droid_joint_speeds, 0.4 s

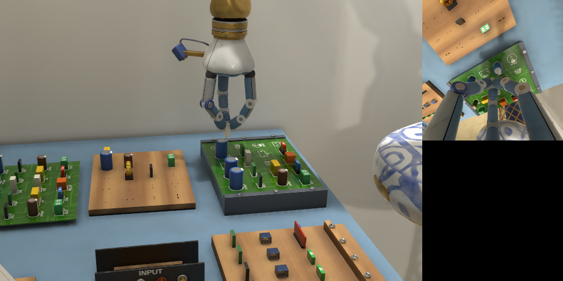R joints -25 30 -48 113 31 50 107, 468 -91 105, 2 3 -100, -83 -55 -3, 4, tips 0 -11 145, 7 4 144, -9 6 145. Torso joints 480. Base. Camera 604 848 455, -11 -92 -38, -99 11 1

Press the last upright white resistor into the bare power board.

[-0.10, -0.23, 0.01, 0.62, 0.04, -0.44, -0.15, 0.99, 0.000, 0.000, 0.000, 0.003, 0.001, 0.002, -0.004, 0.000, 0.004, 0.000, 0.000, 0.000, 0.000]
